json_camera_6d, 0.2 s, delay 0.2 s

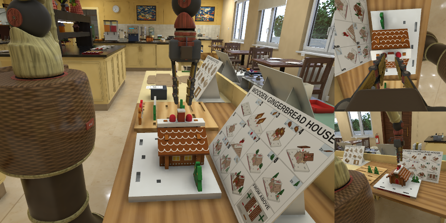R 50 -45 698, -1 94 35, -100 1 -7, 27. Base. Camera 445, 1 -94 -35
{"arm": {"position": [0.050, -0.045, 0.698], "rotation": [0.066, 0.347, -0.936, -0.998, 0.012, -0.066], "gripper": 0.027}, "base": [0.000, 0.000, 0.000]}

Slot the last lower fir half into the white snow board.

{"arm": {"position": [0.021, -0.075, 0.789], "rotation": [0.057, 0.354, -0.933, -0.998, 0.011, -0.057], "gripper": 0.027}, "base": [0.000, 0.000, 0.000]}
